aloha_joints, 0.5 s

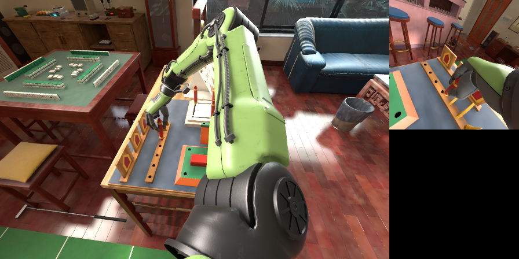R joints -49 118 77 56 81, 433 -431 123, -13 13 -98, 58 81 4, 12, tips 15 32 125, 24 58 126, 7 59 125, -10 41 60. Torso joints 690. Base. Head -62 46. Camera 73 -71 609, 34 -61 -72, -88 -48 -1
[-0.854, 2.065, 1.343, 0.971, 1.418, 0.12, 0.015, 0.032, 0.125, 0.024, 0.058, 0.126, 0.007, 0.059, 0.125, -0.010, 0.041, 0.060, 0.690, 0.000, 0.000, 0.000, -1.073, 0.804]

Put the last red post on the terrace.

[-0.874, 1.926, 0.926, 1.245, 1.546, 0.00, 0.016, 0.039, 0.123, 0.023, 0.054, 0.125, 0.007, 0.056, 0.124, -0.010, 0.041, 0.060, 0.690, 0.000, 0.000, 0.000, -1.073, 0.804]
